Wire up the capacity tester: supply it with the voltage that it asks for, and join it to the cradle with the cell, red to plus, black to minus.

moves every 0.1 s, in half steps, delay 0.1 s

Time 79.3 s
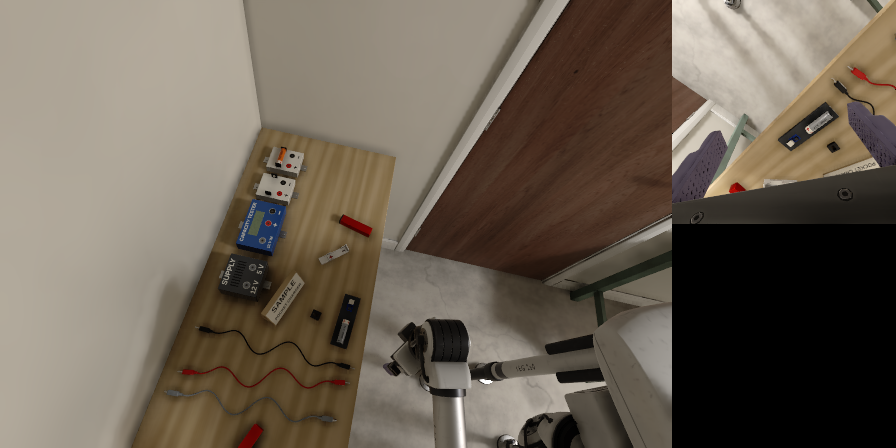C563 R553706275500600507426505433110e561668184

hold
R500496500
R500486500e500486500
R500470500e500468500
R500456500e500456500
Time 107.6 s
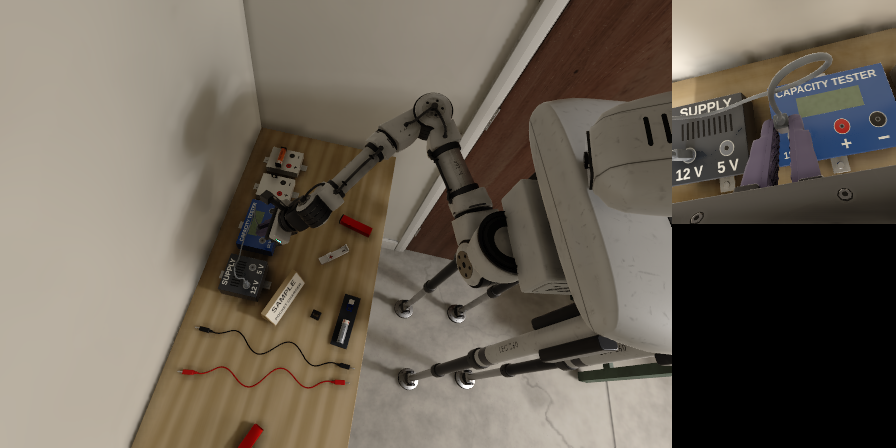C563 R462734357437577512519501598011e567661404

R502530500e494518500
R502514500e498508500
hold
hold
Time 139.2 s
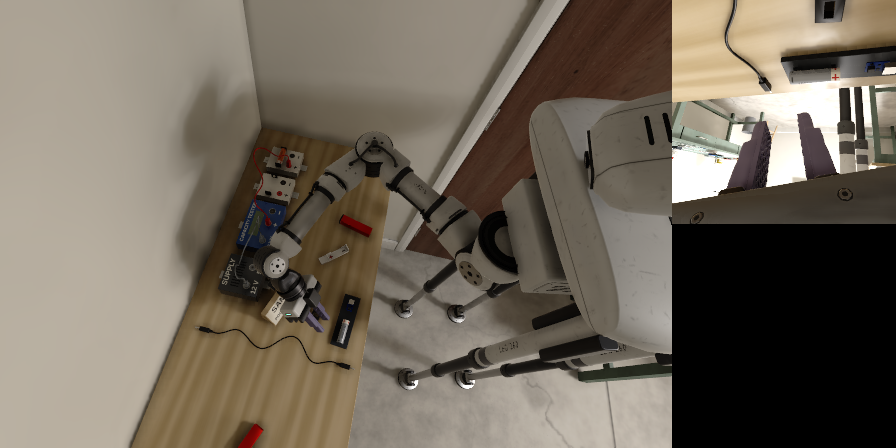C563 R510736291559570459536523590026e535678387

R519534413529480476500e410502381
R520550441519486485500
R519554468509494494500
R515542486
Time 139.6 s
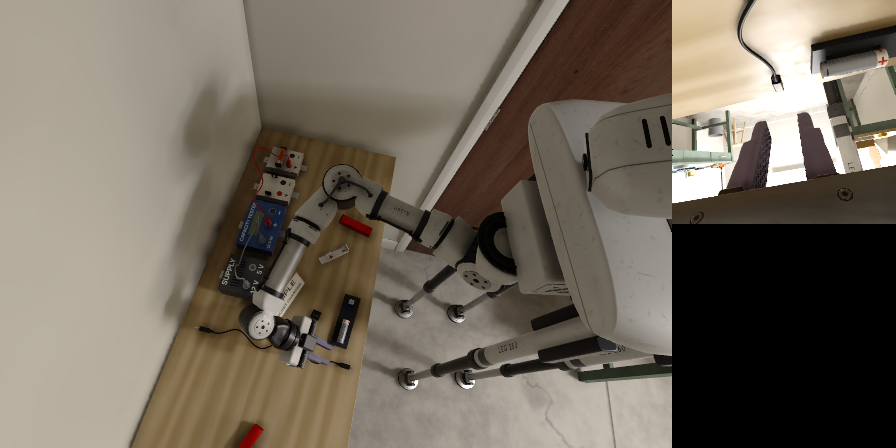C563 R514744275573565480526500596026e516680363

R509526496
R504510499500500500500
R500502500
hold
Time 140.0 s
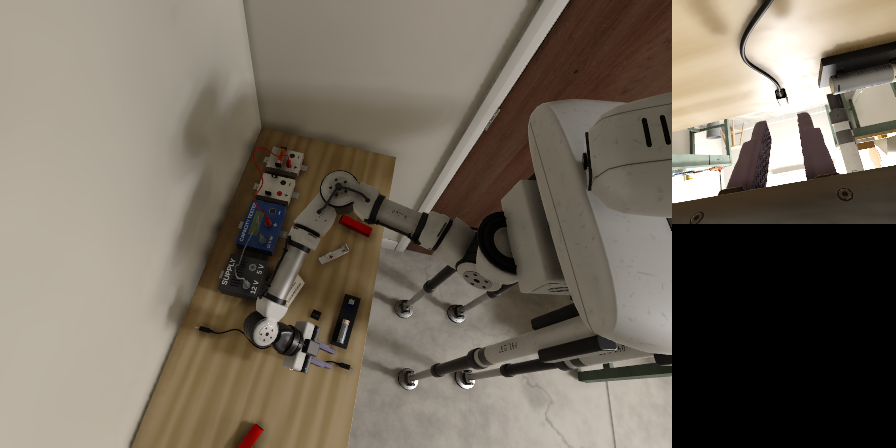C563 R516749274573565480526500597026e515683361

hold
R504506499
R512516497
R525530494
R535540491e502514501
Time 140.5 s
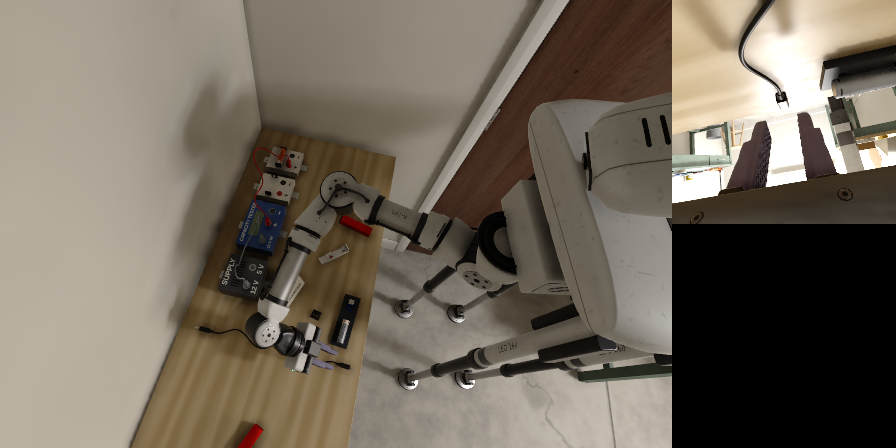C563 R517751273573565480526500596026e515684361

R539540490
R536534489500500502500
R527526491
R516516496
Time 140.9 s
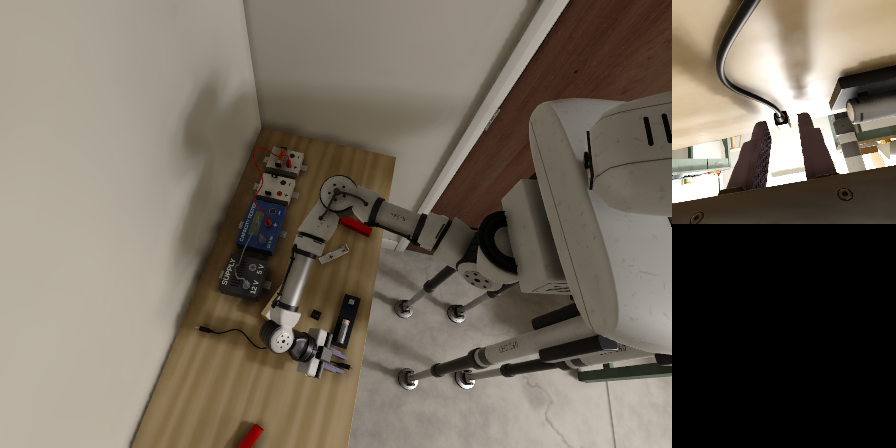C563 R525759271573565480526500596026e515688361

R508508498
R506506499500500500474
hold
hold
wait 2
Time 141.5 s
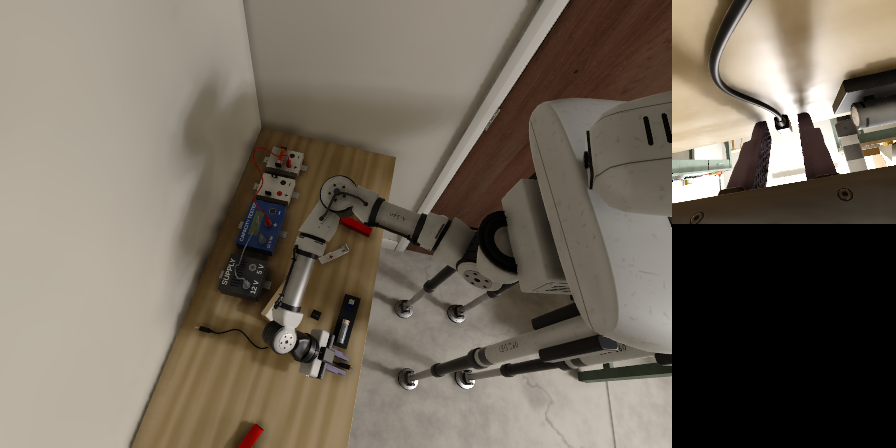C563 R525759271573566480527500596026e516689361

R506506499
hold
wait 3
R502488500
R498466500
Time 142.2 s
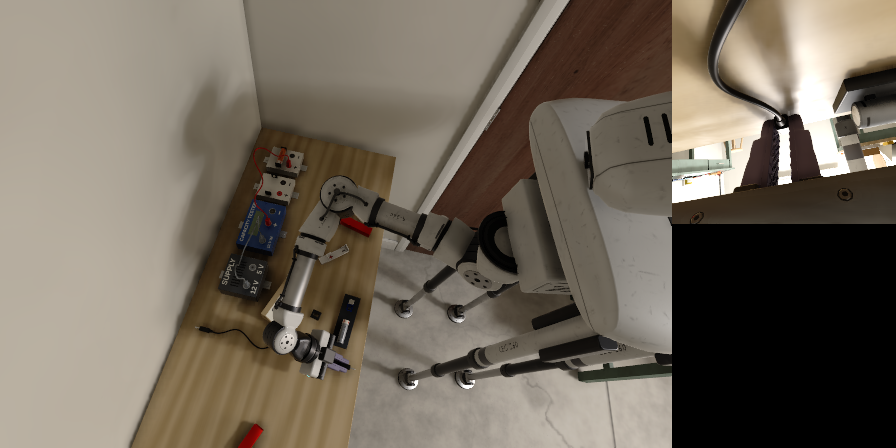C563 R526759271573566480527500596011e516689361

R494428501e500456508
R492400500498500500500e503444514
R487380497496502501500e506438517
R483372496494502501500e510438516
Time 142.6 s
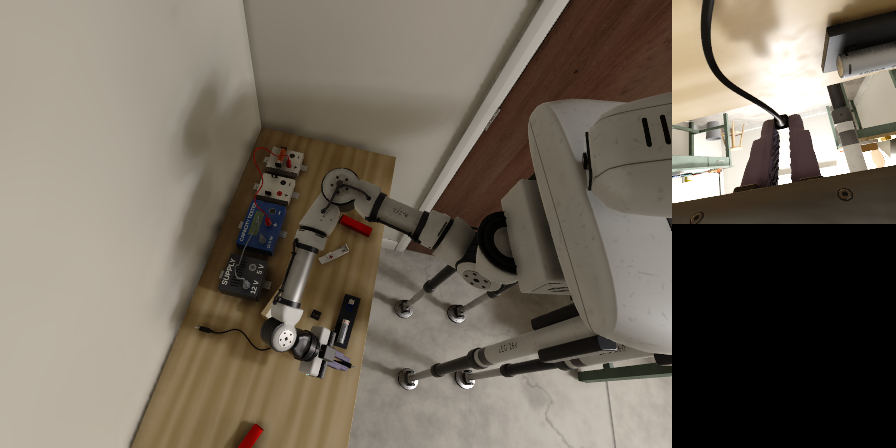C563 R525746271572566480527501596011e516681363

R478370495493504504500e513440517
R476370496489506505500e514444515
R474366494487508507500e519440520
R473370492486508510500e518448514
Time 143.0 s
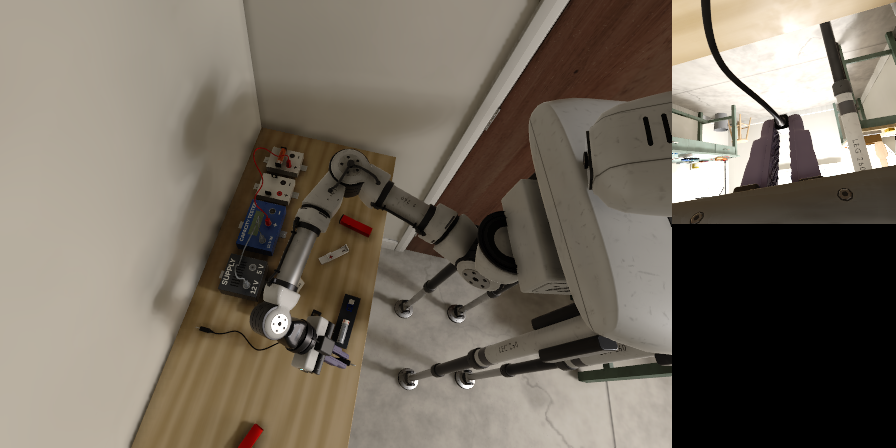C563 R521720270569567474529507595011e518668367

R469370491483508513500e514476513
R466372490481510515500e511486512
R463372491482512517500e508486506
R461372491484512519500e504486501
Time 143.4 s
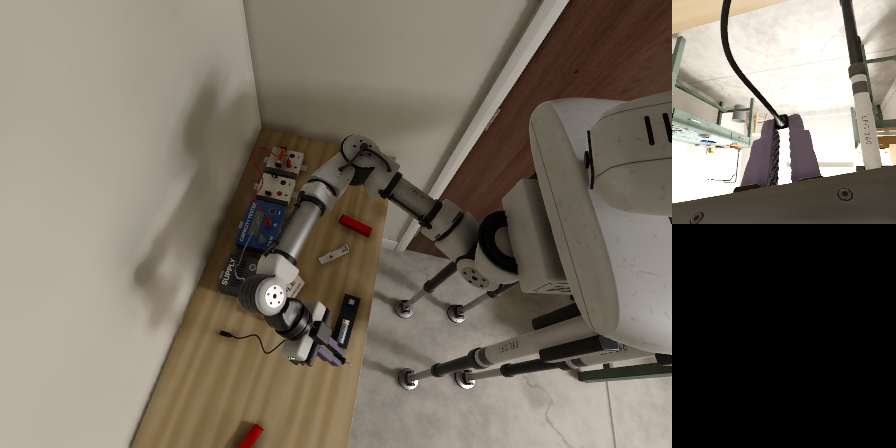C563 R515693268561569462534520592011e522661370

R457372492484512519500e503476495
R455374495485510520500e504464491
R455374503487510522500e498472486
R458378515487510522500e504470491
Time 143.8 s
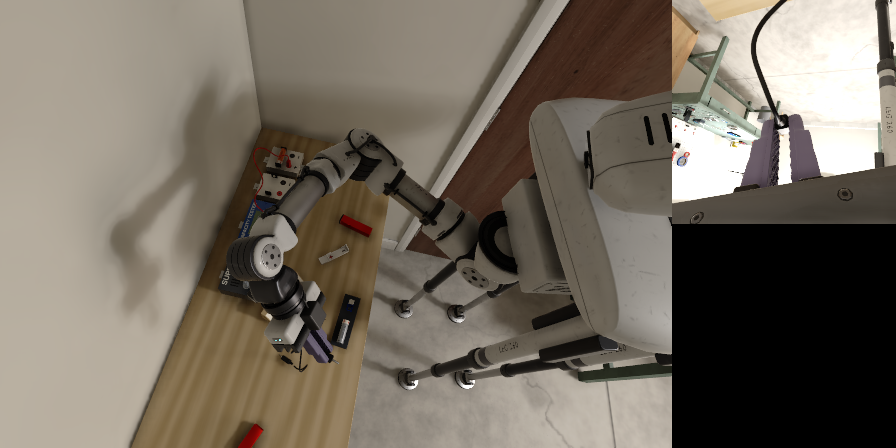C563 R508670267550571451537533587011e523655369

R465386540489512521500
R476398566489512523500
R493420595492510525500
R508444612494510524500e565492570
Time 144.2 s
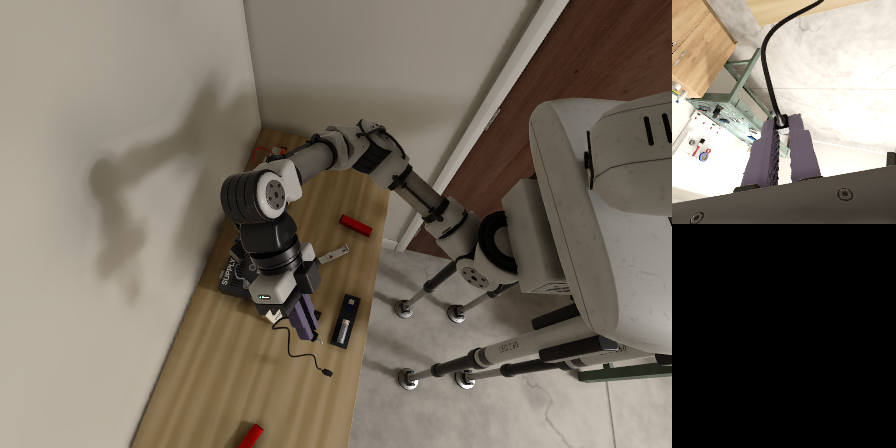C563 R499643275532574441537548579011e526649371

R518466621496510524500e576506580
R524480626496510524500e580520581
R524490628496510524500e579536577
R524496628496510524500e591532572
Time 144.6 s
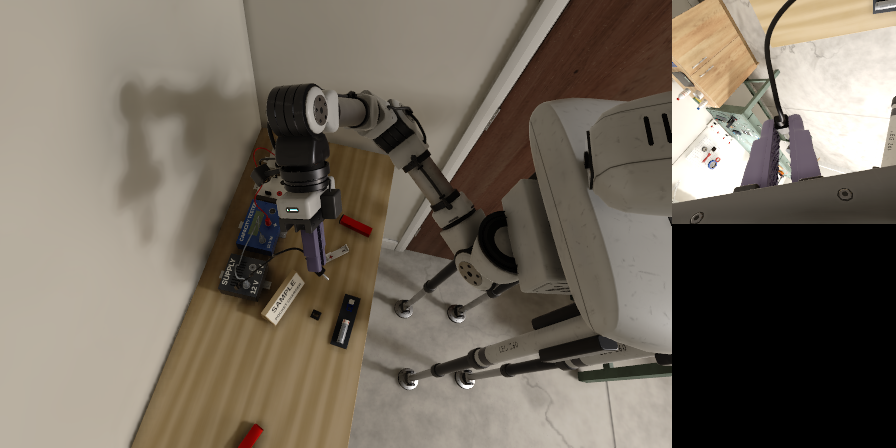C563 R502634299514575435533558574011e541650386

R524500626496510526500e595532565
R524504626496510526500e591544557
R522508628497510528500e580558548
R520512629497510528500e578562540
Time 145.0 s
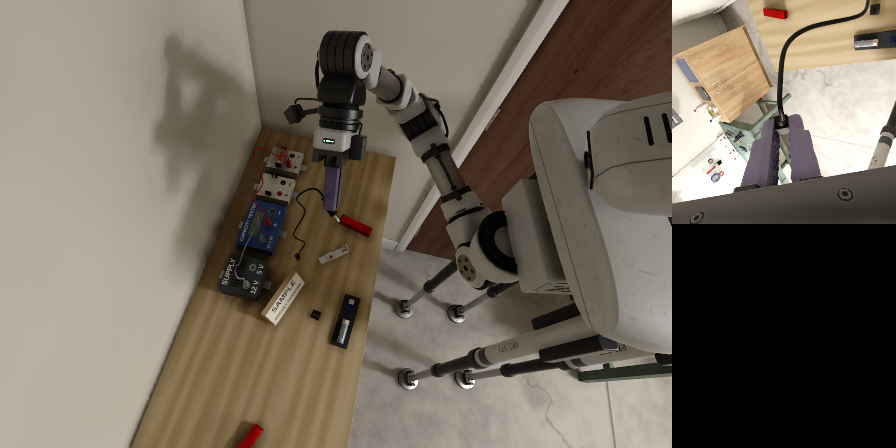C563 R507634325495574432527566570011e560658400

R520516629499512529500e576562532
R520516629501514529500e572558525
R519520629504514530500e588546521
R519522629506514532500e599534516
